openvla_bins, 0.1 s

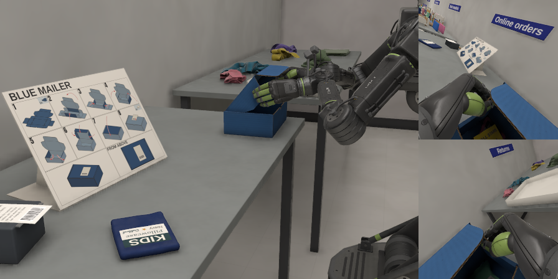R 252 -229 1780, -93 34 13, -2 -41 91, 0, tips 17 38 124, 22 53 126, 4 49 124, -12 48 120, -28 49 109. L 165 -160 1555, -72 17 67, 67 -9 74, 0, tips 16 -41 124, 19 -56 126, 4 -53 126, -12 -49 121, -28 -50 109. Base. Camera 466, -1 -95 -30

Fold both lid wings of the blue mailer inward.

128 128 128 128 128 128 1 128 128 128 128 128 128 128 128 128 128 128 128 128 128 128 128 128 128 128 128 128 0 128 128 128 128 128 128 128 128 128 128 128 128 128 128 128 128 128 128
